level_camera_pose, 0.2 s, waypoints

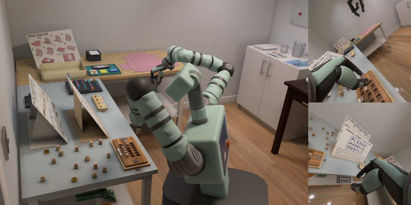R 45 667 1604, 0 100 0, -96 0 29, 10, tips 13 23 104, 13 55 105, 5 36 62. L -37 817 1350, 10 97 23, 38 17 -91, 4, tips 13 -27 105, 13 -49 106, 5 -37 56. Base. Camera 970, 2 44 90, 100 -5 0
R511667651500600500404500529010t500500500i500500500m500500500 L491704588510597523538517409004t500500500i500500500m500500500 B500500500

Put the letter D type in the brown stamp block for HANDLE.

R511667651500600500404500529011 L488709586510597524538518409000t501493498i501506498m500500501
